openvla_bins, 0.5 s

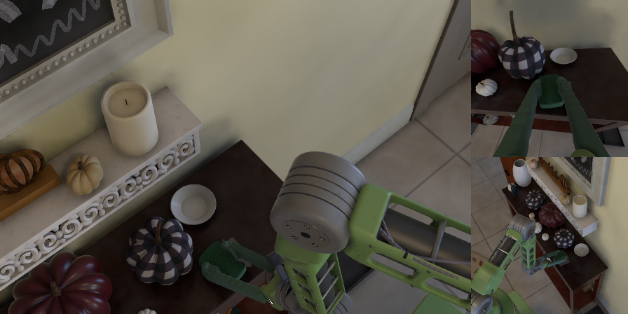R -31 230 1427, -61 -14 78, 65 -66 39, 43. Camera 2125, -1 -51 -86

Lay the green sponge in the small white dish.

150 94 147 128 128 128 75
